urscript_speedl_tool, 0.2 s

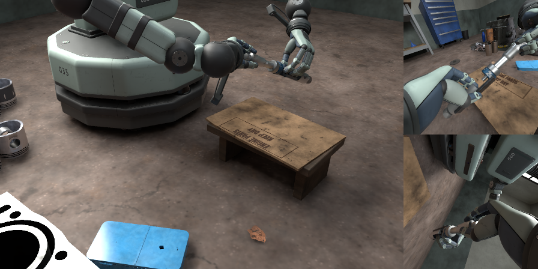R 118 335 875, 78 42 47, -43 -18 88, 14, tips 13 25 104, 17 49 104, 4 55 106, -10 48 102. L 225 384 945, -49 78 -39, -49 12 86, 12, tips 13 -26 104, 18 -48 105, 4 -53 104, -10 -51 102. Camera 624, 0 53 85, 100 0 0

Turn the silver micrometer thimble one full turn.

speedl(in_tool([0.000, 0.010, 0.002, -0.01, 0.00, 0.95]), a=5) # right
rq_move(254) # right
set_thumb([0.000, 0.013, -0.005]) # right
set_index([0.002, -0.005, 0.000]) # right
set_middle([-0.002, -0.007, -0.003]) # right
set_ring([0.000, -0.008, 0.000]) # right
speedl(in_tool([0.000, 0.000, 0.000, 0.00, 0.00, 0.00]), a=5) # left
rq_move(255) # left
set_thumb([0.000, 0.000, 0.000]) # left
set_index([0.000, 0.000, 0.000]) # left
set_middle([0.000, 0.000, 0.000]) # left
set_ring([0.000, 0.000, 0.000]) # left
